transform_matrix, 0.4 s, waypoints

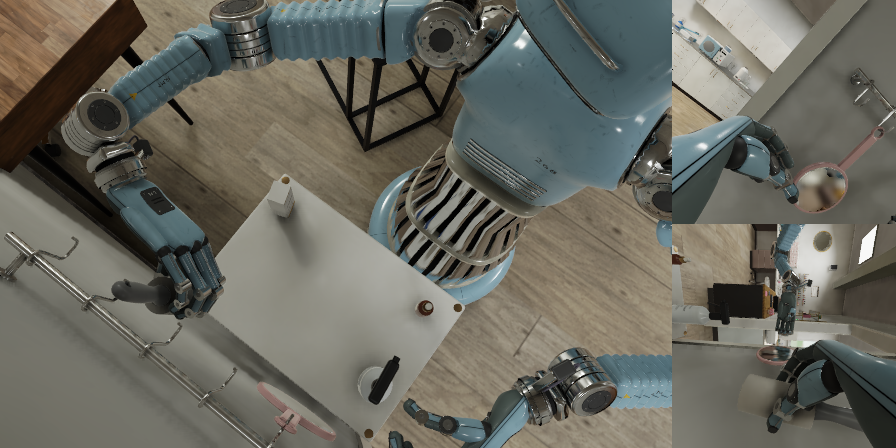R 583 -269 1204, 79 19 -59, -15 98 11, 43, tips 16 61 128, 25 121 128, 6 121 127, -11 120 122, -27 119 106. L 529 89 1190, 17 -98 -13, -99 -16 -3, 28, tips 16 -67 127, 25 -111 127, 7 -111 127, -11 -112 122, -27 -115 106. Camera 518 -40 1994, -18 -14 -97, -61 80 0
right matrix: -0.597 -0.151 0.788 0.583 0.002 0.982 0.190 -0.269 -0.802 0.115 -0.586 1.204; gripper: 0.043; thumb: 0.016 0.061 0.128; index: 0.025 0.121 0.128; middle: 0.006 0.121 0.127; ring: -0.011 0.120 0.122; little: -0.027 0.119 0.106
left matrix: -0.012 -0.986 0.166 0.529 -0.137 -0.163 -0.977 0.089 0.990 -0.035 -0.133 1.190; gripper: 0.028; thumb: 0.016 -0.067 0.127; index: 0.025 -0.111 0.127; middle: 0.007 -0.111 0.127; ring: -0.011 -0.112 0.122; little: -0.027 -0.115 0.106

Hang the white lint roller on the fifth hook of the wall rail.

right matrix: -0.527 -0.160 0.835 0.591 -0.008 0.983 0.183 -0.272 -0.850 0.090 -0.519 1.205; gripper: 0.028; thumb: 0.017 0.082 0.125; index: 0.024 0.103 0.125; middle: 0.006 0.111 0.125; ring: -0.011 0.115 0.123; little: -0.027 0.118 0.106
left matrix: -0.013 -0.986 0.166 0.528 -0.136 -0.163 -0.977 0.089 0.991 -0.035 -0.132 1.190; ring: -0.011 -0.111 0.122; little: -0.027 -0.114 0.106
